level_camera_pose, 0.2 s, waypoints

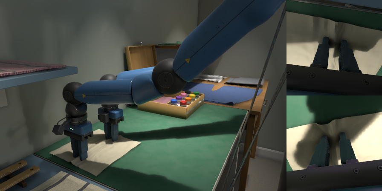R -133 413 832, 0 100 0, 83 0 -56, 24. L -224 413 696, 0 100 0, -83 0 56, 23. Base. Camera 426, 0 27 96, 100 1 0
R467603458500600500583500444024 L444603424500600500417500556023 B500500500

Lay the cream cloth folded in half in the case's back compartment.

R467604458500600500582500443017 L444604424500600500418500557017
